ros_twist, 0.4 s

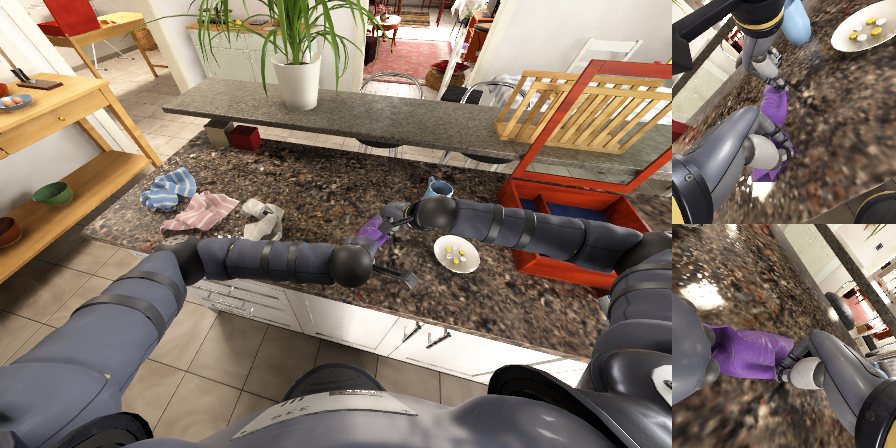R 496 -198 16, 1 0 -100, 97 23 1, 0, tips 14 40 126, 17 51 126, 6 45 63, -10 43 57, -22 41 52. L 391 -108 15, 2 -2 -100, -92 40 -2, 0, tips 15 -39 124, 17 -53 126, 7 -45 63, -10 -43 56, -22 -41 52. Base. Head -6 52. Camera 123 -7 545, 62 -6 -78, -10 -100 0

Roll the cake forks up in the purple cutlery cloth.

right_twist: {linear: {x: 0.008, y: 0.004, z: 0.015}, angular: {x: 0.00, y: 0.00, z: 0.00}}
right_gripper: {position: 0.000}
right_thumb: {thumb_x: 0.000, thumb_y: 0.000, thumb_z: 0.000}
right_index: {index_x: 0.000, index_y: 0.000, index_z: 0.000}
right_middle: {middle_x: 0.000, middle_y: 0.000, middle_z: 0.000}
right_ring: {ring_x: 0.000, ring_y: 0.001, ring_z: -0.003}
right_little: {little_x: 0.000, little_y: 0.000, little_z: 0.000}
left_twist: {linear: {x: -0.004, y: 0.001, z: 0.015}, angular: {x: 0.00, y: 0.00, z: 0.00}}
left_gripper: {position: 0.001}
left_thumb: {thumb_x: 0.000, thumb_y: 0.000, thumb_z: 0.000}
left_index: {index_x: 0.000, index_y: 0.000, index_z: 0.000}
left_middle: {middle_x: 0.000, middle_y: 0.000, middle_z: 0.000}
left_ring: {ring_x: 0.000, ring_y: 0.000, ring_z: 0.000}
left_little: {little_x: 0.000, little_y: 0.000, little_z: 0.000}
cmd_vel: {linear: {x: 0.000, y: 0.000}, angular: {z: 0.000}}
head: {pan: 0.00, tilt: 0.00}
